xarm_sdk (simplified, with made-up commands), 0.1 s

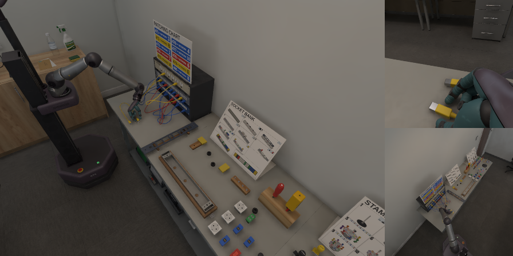R 463 -412 795, 6 -61 -79, -100 -2 -5, 14, tips 15 26 124, 15 67 125, 7 44 74, -10 40 66, -22 39 60. Base. Camera 161 -1588 1842, 40 59 -70, 84 -55 2
arm.set_servo_cartesian([462.8, -412.3, 794.5, -176.3, -37.5, -90.9])
arm.set_gripper_position(125)
arm.move_thumb(15.2, 26.2, 124.3)
arm.move_index(15.3, 66.7, 124.9)
arm.move_middle(6.6, 43.8, 73.8)
arm.move_ring(-9.7, 39.9, 65.9)
arm.move_little(-21.6, 39.2, 59.7)
base.move(0.0, 0.0, 0.0)

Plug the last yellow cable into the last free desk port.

arm.set_servo_cartesian([462.6, -412.4, 792.0, -176.2, -37.4, -90.8])
arm.set_gripper_position(127)
arm.move_thumb(15.2, 25.9, 124.2)
arm.move_index(15.0, 67.2, 125.0)
arm.move_middle(6.5, 44.0, 74.2)
arm.move_ring(-10.4, 40.0, 66.1)
arm.move_little(-21.3, 39.3, 59.1)
